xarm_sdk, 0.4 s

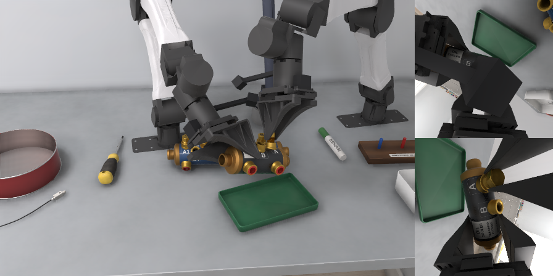R 359 -172 137, 74 36 -56, 43 38 82, 53. L 318 -115 164, 55 -14 -83, -28 90 -34, 17. Camera 999 -387 636, -82 17 -55, 20 98 0
right.set_servo_cartesian([358.7, -171.7, 137.2, 124.7, 7.3, 121.0])
right.set_gripper_position(596)
left.set_servo_cartesian([318.1, -114.8, 164.2, -157.7, 26.7, -152.1])
left.set_gripper_position(191)

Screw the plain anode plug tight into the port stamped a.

right.set_servo_cartesian([358.8, -171.8, 137.2, 124.7, 7.4, 121.1])
right.set_gripper_position(480)
left.set_servo_cartesian([318.2, -114.1, 164.0, -179.6, 34.3, -194.1])
left.set_gripper_position(383)
